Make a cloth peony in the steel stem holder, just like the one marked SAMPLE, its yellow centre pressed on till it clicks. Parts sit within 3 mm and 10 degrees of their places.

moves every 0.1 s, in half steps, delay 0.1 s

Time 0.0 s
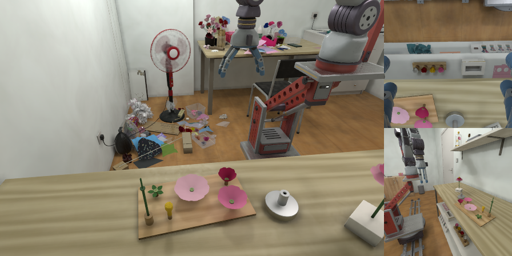C532 R545563447500600500599500512126t518426647i518574647m482574647r482426647e605431470

hold
B500497500
B500490500
B500479500
B500468500
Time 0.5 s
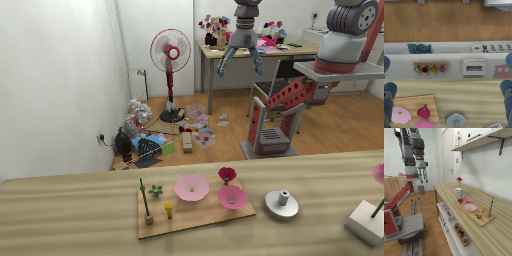C532 R542563447500600500599500512126t518426647i518574647m482574647r482426647e604431470

B499458501
B499450501
B500443500
B500438500
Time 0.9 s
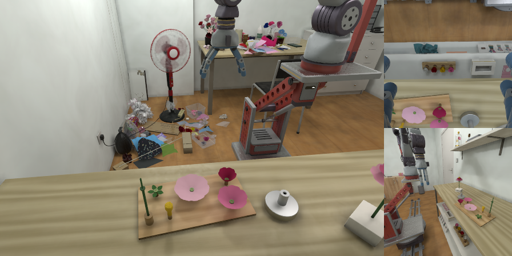C532 R521563444500600500599500512126t518426647i518574647m482574647r482426647e582431467

B499434501
B499431501
B499430501
B499431500
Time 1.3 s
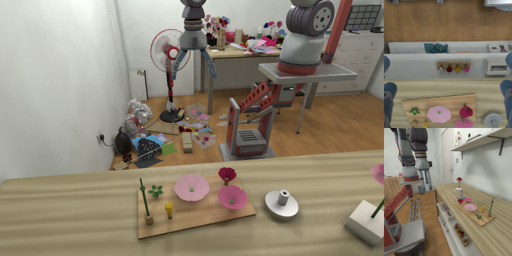C532 R496563442500600500599500512126t518426647i518574647m482574647r482426647e561431465

B500434500
B500437501
B499443501
B499450501
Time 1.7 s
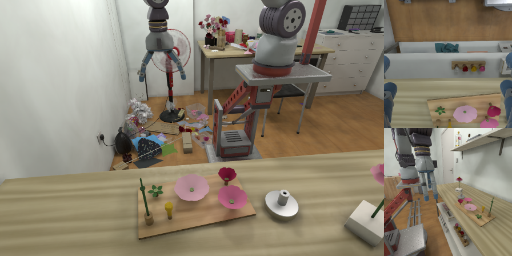C532 R466563438500600500599500513126t518426647i518574647m482574647r482426647e527431461

B499459500
B499468500
B500478500
B500489500
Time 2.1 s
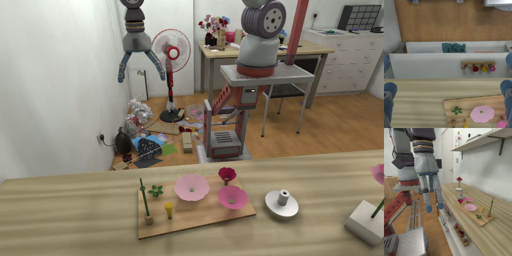C532 R452563436500600500599500513126t518426647i518574647m482574647r482426647e512431459

hold
hold
hold
hold
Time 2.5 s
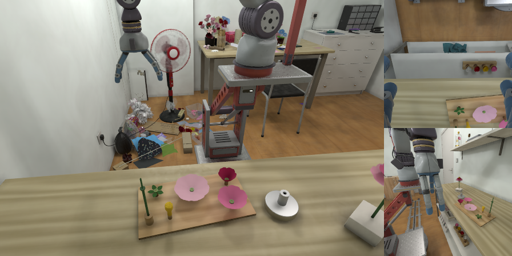C532 R451563436500600500599500513126t518426647i518574647m482574647r482426647e512431459

hold
R504502479500508500500t500502500i500498500m500498500r500502500
R508502454500516500500t500505500i500495500m500495500r500505500
R513504423500524500500t500508500i500492500m500492500r500508500
R515506404500532500500t500510500i500490500m500490500r500510500
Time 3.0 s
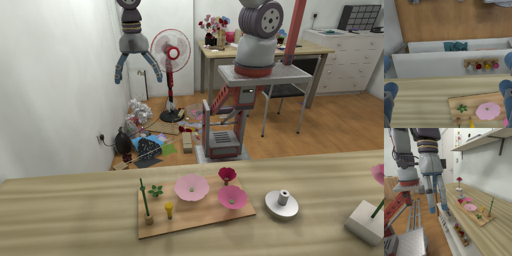C532 R452563430500600500600500505123t518430647i518570647m482570647r482430647e512432455

R520508391500536500500t500510500i500490500m500490500r500510500
R518506390498538499500t500507500i500490500m500490500r500510500
R519506388498538499500t500505500i500490500m500490500r500510500
R518506390498538499500t500505500i500489500m500489500r500511500
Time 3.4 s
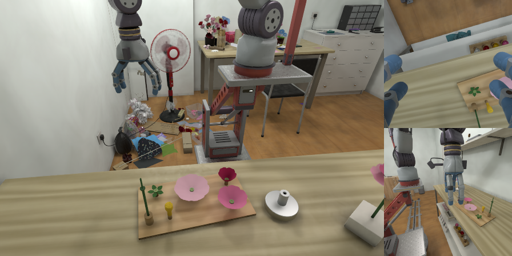C532 R456564408500600500598500479099t518442647i518557647m482557647r482443647e512436443

R519508388498538499500t500506500i500489500m500489500r500511500
R518508390498536499500t500507500i500489500m500489500r500511500
R519506388500536500500t500508500i500489500m500489500r500511500
R519506393499536502500t500508500i500489500m500489500r500511500
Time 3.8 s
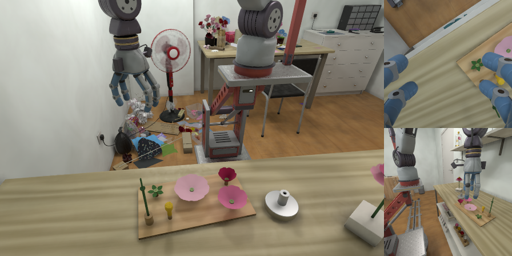C532 R461566384500600500588500453078t518450647i518543647m482543647r482457647e513442431

R518510399499536502500t500509500i500489500m500489500r500511500
R516512407498536499500t500509500i500489500m500489500r500511500
R515516411498528499500t500509500i500488500m500488500r500512500
R514518415498520499500t500509500i500494500m500494500r500506500
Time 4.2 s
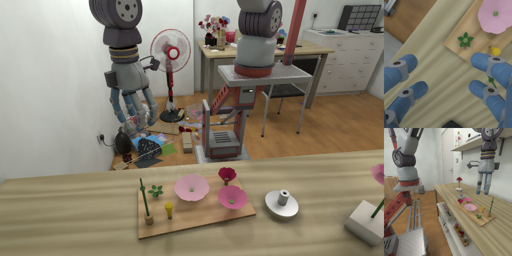C532 R464567366500600501575501434056t518460647i518532647m482532647r482468647e513447422

R514526415t500510500i500494500m500494500r500506500
R514530415500504500500t500510500i500496500m500496500r500504500
R514536415t500506500
R514538420t500506500
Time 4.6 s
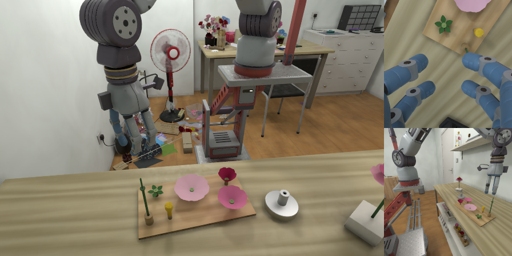C532 R468573345500600501568501427033t518473647i518523647m482523647r482477647e513460408

R512534434t500504499i500495499m500495499r500505499
R510526451i500500499m500500499r500500499
R505514473t500501500
Ri500502500m500502500r500498500
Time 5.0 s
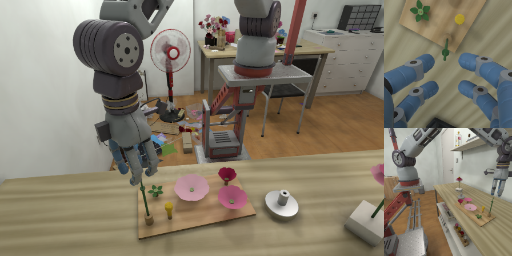C532 R470580333500600501568501427026t518478646i518520646m482520646r482480646e513469401

R500500500
hold
R497502501
R489512503
R483528507
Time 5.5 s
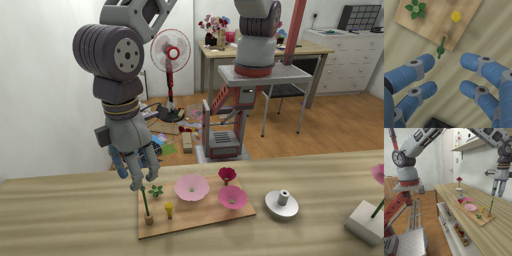C532 R470580332500600500569500427027t518478647i518522646m482522646r482478646e513470401

R483546507
R489558503
R496560503
R500552500
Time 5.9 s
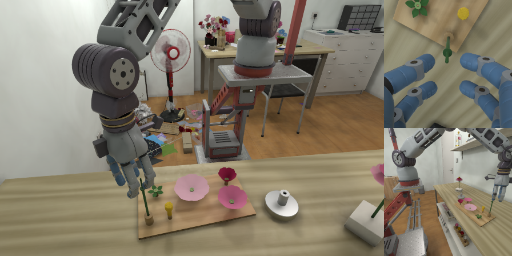C532 R467591333500600501569500427027t518478647i518522646m482522646r482478646e510476399

R500538500
R500524500
R500512500
R500504500
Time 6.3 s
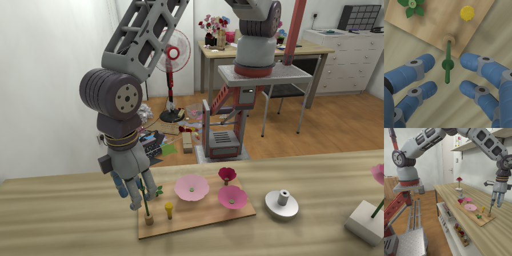C532 R467598334500600500569500427027t518478647i518522646m482522646r482478646e509480397

hold
Rt500502500i500499500m500499500r500501500
Rt500505500i500496500m500496500r500504500
Rt500505500
Rt500505500i500496500m500496500r500504500
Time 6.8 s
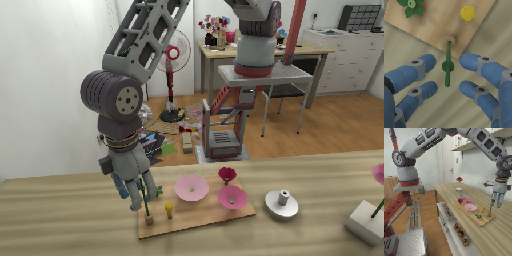C532 R467598333500600500569500427022t518482647i518520646m482520646r482480646e509480397

Rt500505500i500496500m500496500r500504500
Rt500505500i500496500m500496500r500504500
Rt500505500i500496500m500496500r500504500
Ri500496500m500496500r500504500
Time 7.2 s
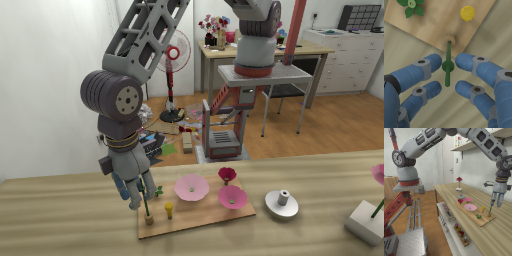C532 R467598333500600500569500427012t518487647i518516646m482516646r482485646e509480397

Ri500496500m500496500r500504500
Rt500503499i500498499m500498499r500502499
Ri500497499m500497499r500503499
Rt500499500i500498500m500498500r500502500
Rt500502500i500497500m500498500r500502500
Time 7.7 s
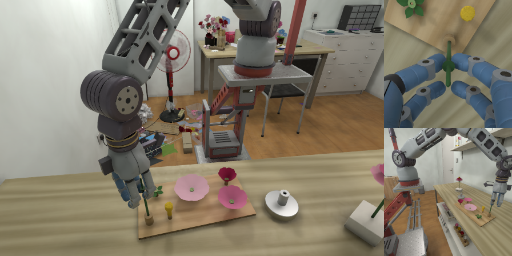C532 R467598333500600500569500427004t518491646i518511646m482510646r482490646e509480397

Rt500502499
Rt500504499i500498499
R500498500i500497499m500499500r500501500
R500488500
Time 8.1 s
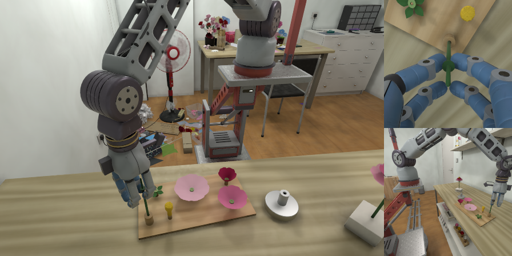C532 R467598333500600500569500427003t518492647i518511647m482509646r482491646e509480397

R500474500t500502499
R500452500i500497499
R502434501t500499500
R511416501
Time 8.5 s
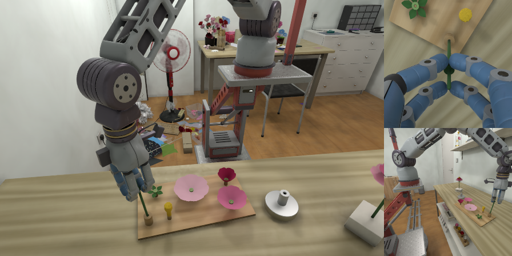C532 R467591333500600500569500427000t518493646i518509646m482508646r482492646e510477399

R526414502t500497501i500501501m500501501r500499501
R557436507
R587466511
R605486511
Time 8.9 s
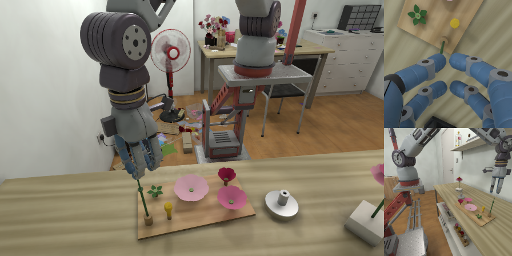C532 R478575335500600500569500427003t518491647i518510647m482509647r482491647e518461403

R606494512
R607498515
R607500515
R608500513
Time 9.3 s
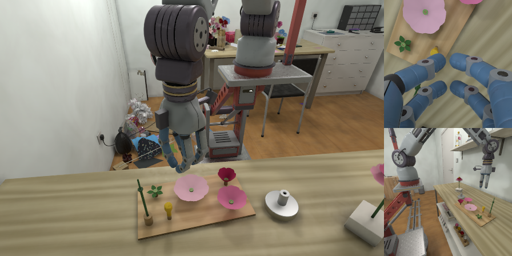C532 R501574338500600500569500427003t518490647i518510647m482509647r482491647e530452405

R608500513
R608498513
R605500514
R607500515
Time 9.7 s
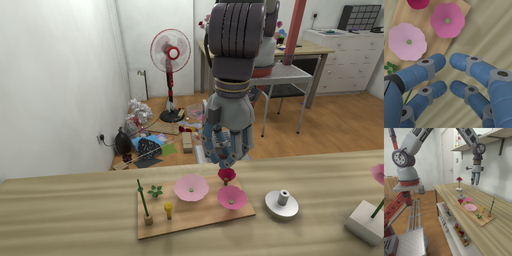C532 R523574341500600500569500427003t518490647i518510647m482509647r482491647e542446407

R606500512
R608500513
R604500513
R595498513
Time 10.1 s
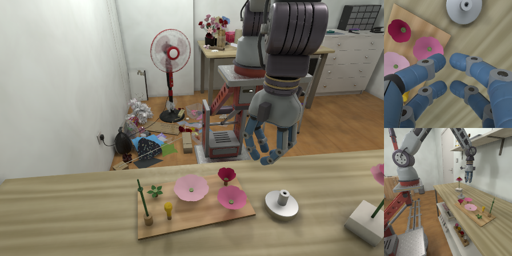C532 R546574344499600500569500427003t518490647i518510647m482509647r482491647e554443408

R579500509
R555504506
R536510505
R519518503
